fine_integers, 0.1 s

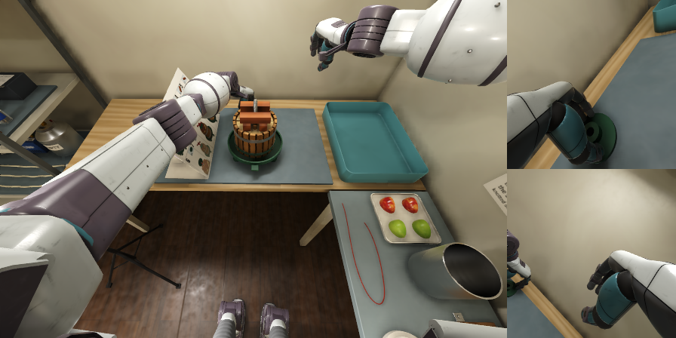R 828 -144 402, 46 0 -89, 84 33 44, 38, tips 22 29 153, 30 87 155, 5 87 155. L 978 137 40, 0 0 -100, -91 42 0, 60, tips 21 -18 153, 30 -98 155, 6 -98 154. Base. Head 6 56. Camera 128 7 733, 56 6 -83, 11 -99 0
82807,-14401,40181,15810,22142,3843,3785,2154,2876,15333,3023,8682,15476,544,8721,15474,97771,13659,4007,-16905,26416,8,5992,2119,-1791,15308,2978,-9801,15457,593,-9845,15405,0,0,0,1054,9780

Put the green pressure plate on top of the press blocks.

82883,-14378,40135,15813,22146,3839,3811,2128,2821,15297,3020,8622,15471,547,8662,15468,97814,13734,3814,-16909,26419,65,5789,2129,-2073,15304,2985,-9699,15451,598,-9762,15400,15,11,0,1061,9773
